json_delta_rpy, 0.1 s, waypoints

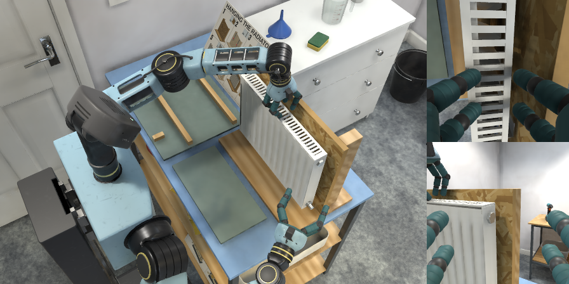R 485 -252 355, 85 49 20, 50 -86 0, 89, tips 19 -52 132, 19 53 131, -19 52 132, -19 -53 131. L 615 40 390, 19 1 -98, 98 -1 19, 28, tips 19 21 131, 19 -23 131, -19 -24 131, -19 23 131. Base. Camera -5 -632 1415, 29 52 -80, 86 -51 -2

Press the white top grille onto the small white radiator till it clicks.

{"right": {"position": {"x": 0.8, "y": 0.3, "z": -0.3}, "rotation": {"roll": -0.3, "pitch": 0.3, "yaw": 0.6}, "thumb": {"thumb_x": 0.0, "thumb_y": -0.1, "thumb_z": 0.0}, "index": {"index_x": 0.0, "index_y": -0.2, "index_z": -0.1}, "middle": {"middle_x": 0.0, "middle_y": 0.3, "middle_z": 0.0}, "ring": {"ring_x": 0.0, "ring_y": 0.1, "ring_z": 0.0}}, "left": {"position": {"x": 0.1, "y": -0.3, "z": -6.0}, "rotation": {"roll": 0.0, "pitch": -0.1, "yaw": 0.0}, "grip": 0.13, "thumb": {"thumb_x": 0.0, "thumb_y": -7.8, "thumb_z": 0.0}, "index": {"index_x": 0.0, "index_y": 7.7, "index_z": 0.0}, "middle": {"middle_x": 0.0, "middle_y": 6.2, "middle_z": -0.1}, "ring": {"ring_x": 0.0, "ring_y": -7.7, "ring_z": 0.0}}, "base": {"forward": 0.0, "left": -0.5, "turn_left": 0.0}}
